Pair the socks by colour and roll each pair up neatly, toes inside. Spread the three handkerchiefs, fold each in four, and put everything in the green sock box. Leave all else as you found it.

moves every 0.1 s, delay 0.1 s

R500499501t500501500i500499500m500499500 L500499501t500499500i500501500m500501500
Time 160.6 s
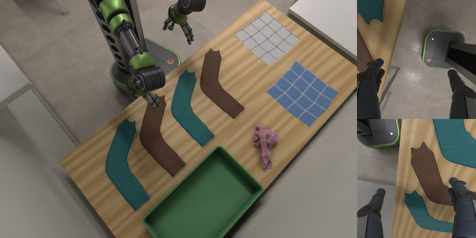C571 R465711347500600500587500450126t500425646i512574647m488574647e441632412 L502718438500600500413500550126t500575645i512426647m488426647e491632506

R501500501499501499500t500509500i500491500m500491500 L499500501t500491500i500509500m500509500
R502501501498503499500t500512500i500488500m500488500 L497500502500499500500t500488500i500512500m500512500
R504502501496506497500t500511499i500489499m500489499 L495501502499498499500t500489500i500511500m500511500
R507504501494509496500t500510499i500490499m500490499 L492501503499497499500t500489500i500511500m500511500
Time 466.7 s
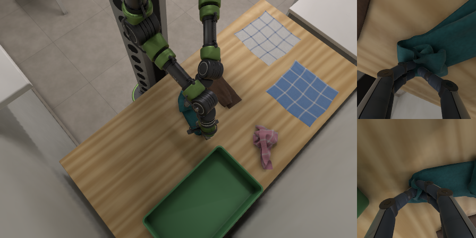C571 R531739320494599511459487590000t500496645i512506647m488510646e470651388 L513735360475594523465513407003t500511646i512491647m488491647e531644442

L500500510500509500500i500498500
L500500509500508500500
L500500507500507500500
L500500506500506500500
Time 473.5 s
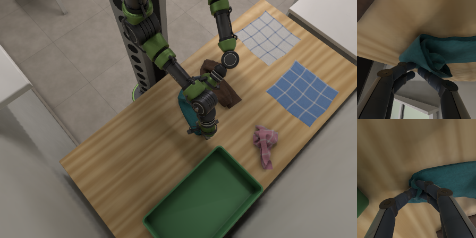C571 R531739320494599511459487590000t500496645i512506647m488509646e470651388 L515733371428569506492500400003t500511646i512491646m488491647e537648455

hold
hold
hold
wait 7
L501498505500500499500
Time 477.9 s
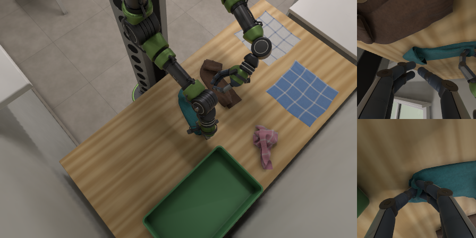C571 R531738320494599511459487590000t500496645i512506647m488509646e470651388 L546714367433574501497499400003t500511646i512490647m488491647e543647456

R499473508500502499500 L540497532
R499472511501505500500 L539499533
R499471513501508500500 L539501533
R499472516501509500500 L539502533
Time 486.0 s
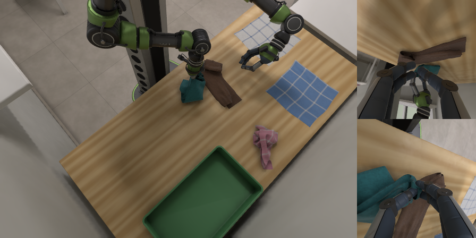C571 R526729392519592534544461581000t500496645i512506648m488509645e441645380 L579715393436577502497499400003t500511646i512490647m488491647e551647462

hold
R499500501
hold
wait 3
R499494500
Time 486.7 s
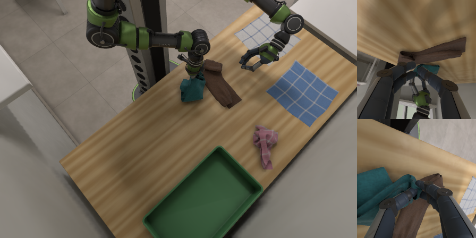C571 R526729393520591536543459580000t500496645i512506647m488509645e441645380 L579715393436577502497499400003t500511646i512490647m488491647e551647462

R499487500499500501500
R500479498498500501500
R501474495497498502500
R502470490497494502500
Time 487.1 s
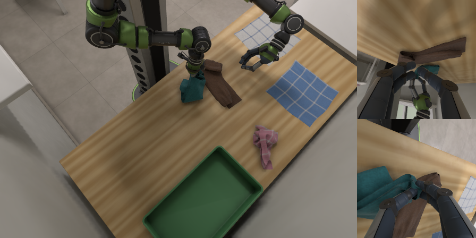C571 R526725393519592535544460581000t500496645i512506648m488509645e440644380 L579715393436577502497499400003t500511646i512490647m488491647e551647462

R502469486497490502500
R503470481497487501500
R503472477496486501500
R503475473496486501500
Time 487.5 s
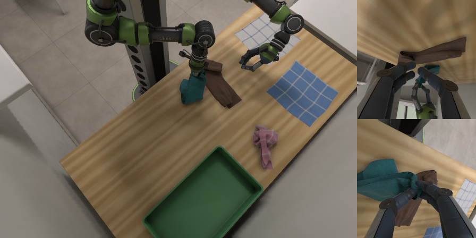C571 R527714386513593533533465587000t500496645i512506647m488509645e440644383 L579715393436577502497499400003t500511646i512490647m488491647e551647462

R504478470496487501500
R504483468497487501500
R504487467497487501500
R504491466496487501500
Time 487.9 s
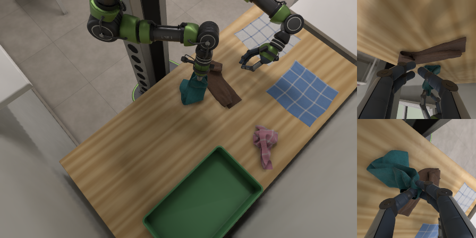C571 R528707375506595531519468593000t500496645i512506647m488509646e443645389 L579715393436577502497499400003t500511646i512490647m488491647e551647462

R504493465496488500500
R504495464496488500500
R504497464496488500500
R504500464496488500500
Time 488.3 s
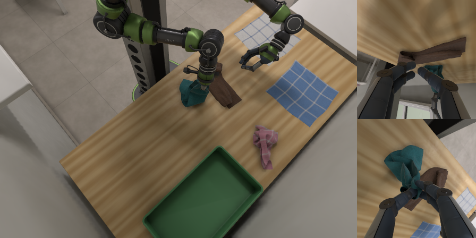C571 R530705364502596529507471595000t500496645i512506647m488509646e447646392 L579715393436577502497499400003t500511646i512490647m488491647e551647462

R504503464497489500500
R504506464497489500500
R504509465497489500500
R504511466496488499500
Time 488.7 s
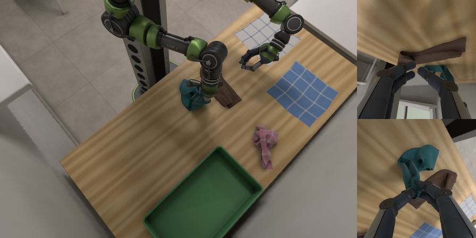C571 R531707350498597525492475596000t500496645i512505647m488509646e455648394 L579715393436577502497499400003t500511646i512490647m488491647e551647462

R504513467496488499500
R503516468496489499500
R503518469496489499500
R503521471496489499500
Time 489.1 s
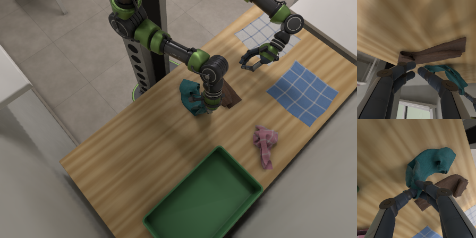C571 R533713339495598521479478595000t500496645i512505647m488509646e461649393 L579715393436577502497499400003t500511646i512490647m488491647e551647462

R503522473496489499500
R503525475497489499500
R503527477497489499500
R501530480497491499500
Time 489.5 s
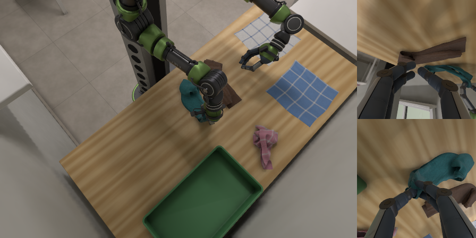C571 R534720331494598518468481593000t500497645i512505647m488509646e464650392 L579715393436577502497499400003t500511646i512490647m488491647e551647462

R501531484496492498500
R500531488496495498500
R501529492496497498500
R500525495
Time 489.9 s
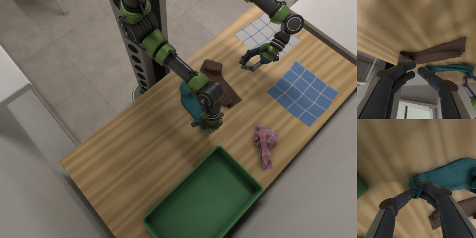C571 R534732325494599513460486590000t500497645i512505647m488509646e469651389 L579715393436577502497499400003t500511646i512490647m488491647e551647462

R500520498498500499500
R499512499
hold
hold
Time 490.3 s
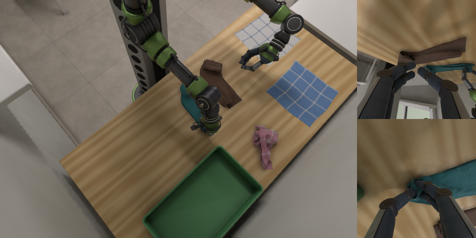C571 R534737324495599511459487591000t500497645i512505647m488509645e470651388 L579715393436577502497499400003t500511646i512490647m488491647e551647462

hold
R500500501
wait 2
L497500501499502497500t500505500i500495500m500495500
R499500500 L494500501497504495500t500510500i500490500m500489500
R499501500 L489500500494506492500
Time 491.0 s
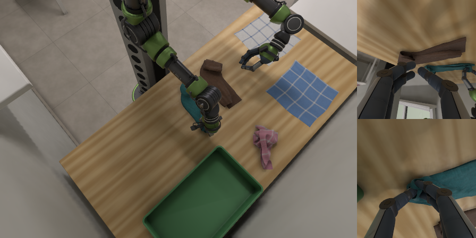C571 R534737324495599511459488591000t500497645i512505647m488509645e470651388 L578716393437578502496499400008t500513646i512488646m488488647e550648463

R499502500 L486500500492508490500
L483500499490510488500
R500502501 L481499498489512487500
L481498497489513487500
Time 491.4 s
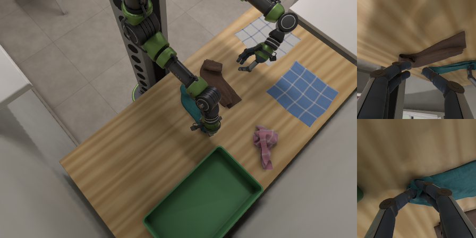C571 R534738324495599511459488591000t500497645i512505647m488509645e470651388 L575716393445584500487492401023t500521646i512481647m488480647e545649466

L480497496489513487500
R499501501 L481496496489513487500
L481496495489514487500
L481495494489514488500
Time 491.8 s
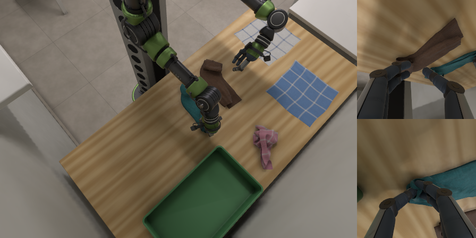C571 R534738324495599511459488591000t500497645i512505647m488509645e470651388 L569715392459591496470483406024t500521646i512480647m488480647e538650471

L480496492490515489500
L479495491490515489500
L479496490490516489500
L479496490490516490500
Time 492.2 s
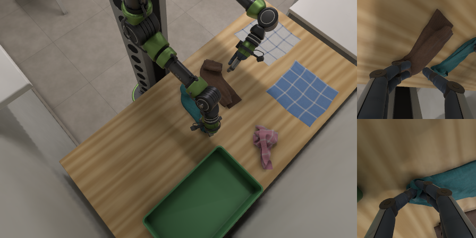C571 R534738324495599511459488591000t500497645i512505647m488509645e470651388 L562714389471595491452477415024t500521646i512480647m488480647e533651475

L478497489490516491500
L477498487491517491500
L476499485491518491500
L476501485492518492500
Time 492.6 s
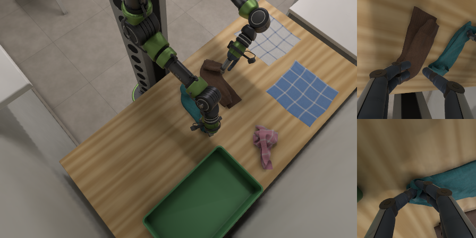C571 R534738324495599511459488591000t500497645i512505647m488509645e470651388 L554713384481597484432475431024t500521646i512480647m488480647e531651478

L475502484493518492500
L475503484494519492500
L474504483495519491500
L474505483496519491500
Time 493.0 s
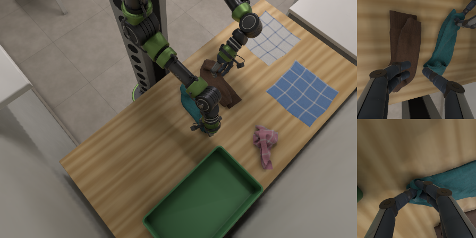C571 R534738324495599511459488591000t500497645i512505647m488509645e470651388 L546714379487597479416478450024t500521646i512480647m488480647e532651475

L472507483497519491500
L472508483497520491500
L472508482497520492500
L472509483497520492500
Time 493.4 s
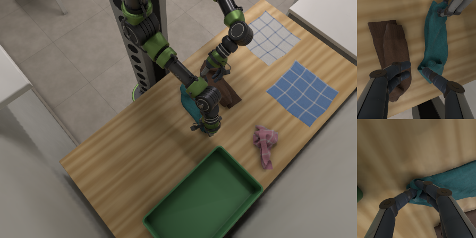C571 R534738324495599511459488591000t500497645i512505647m488509645e470651388 L537717372493597478405486472024t500521646i512480647m488480647e533651470

L472509483497520492500
L471511483497520493500
L471511482498520493500
L472514482498520494500
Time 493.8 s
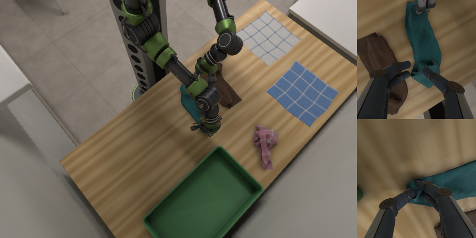C571 R534738324495599511459488591000t500497645i512505647m488509645e470651388 L529720367496597476400494492024t500521646i512480647m488480647e533650465

L474518482498519495500
L479526485498515498500
L485533488
L492534493
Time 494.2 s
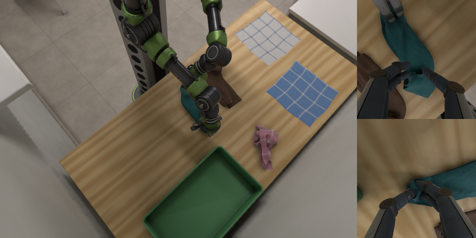C571 R534738324495599511459488591000t500497645i512505647m488509645e470651388 L520726361497597475401500515024t500521646i512480647m488480647e532648455

L496529497
L499518499
L499509501
hold
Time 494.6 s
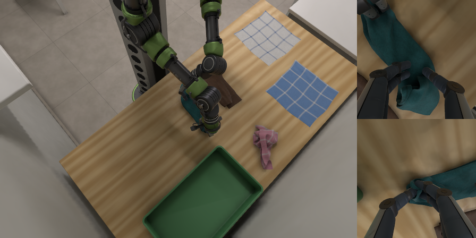C571 R534738324495599511459488591000t500497645i512505647m488509645e470651388 L518736359495597475402500517024t500521646i512480647m488480647e532646448

hold
L500499501
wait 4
L499499504
L499499508
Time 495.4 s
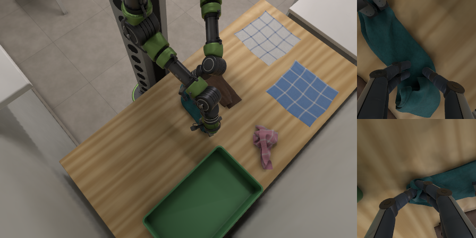C571 R534738324495599511459488591000t500497645i512505647m488509645e470651388 L518737358495597475402500517024t500521646i512480647m488480647e533646447

L499499513
L499499516
L498500519
L498499520
